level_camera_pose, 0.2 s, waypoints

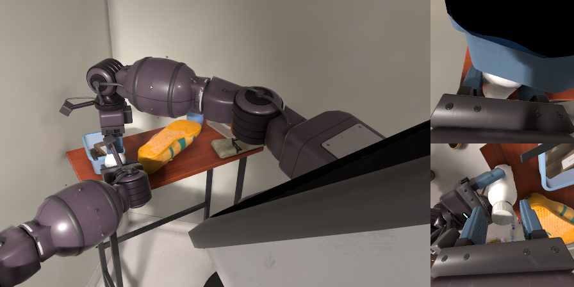R -224 464 715, 0 100 0, -30 0 95, 52. L -226 551 715, -46 34 82, 87 0 48, 52. Camera 629, 4 53 85, 100 -7 0
R444616429500600500470500595052 L443638429454534582587500548052

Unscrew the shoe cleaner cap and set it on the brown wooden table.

R444616429501600500469500595012 L444638429454534582587501548042
